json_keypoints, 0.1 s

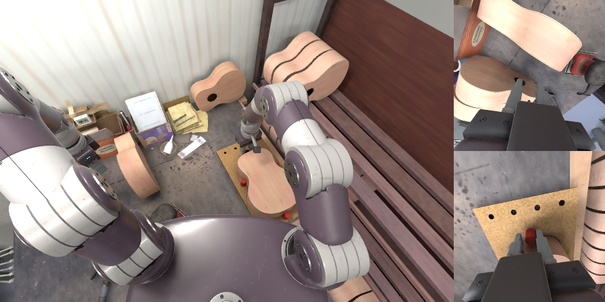R 501 -73 867, 1 0 -100, 46 -89 0, 29. L 315 428 1041, 0 -1 -100, -61 -79 1, 29. Base. Camera 11 3 1657, 52 1 -86, 2 -100 0
{"right": {"points": [499.5, -73.6, 986.7, 489.3, -51.5, 866.7, 512.0, -95.3, 866.8]}, "left": {"points": [315.6, 428.9, 1160.7, 300.0, 408.7, 1040.9, 330.2, 447.8, 1040.5]}, "base": [0.0, 0.0, 0.000]}

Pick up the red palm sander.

{"right": {"points": [499.8, -73.8, 1035.9, 489.2, -51.6, 915.9, 511.9, -95.4, 916.0]}, "left": {"points": [315.3, 428.8, 1160.7, 299.7, 408.7, 1040.9, 330.0, 447.8, 1040.6]}, "base": [0.0, -0.1, 0.000]}
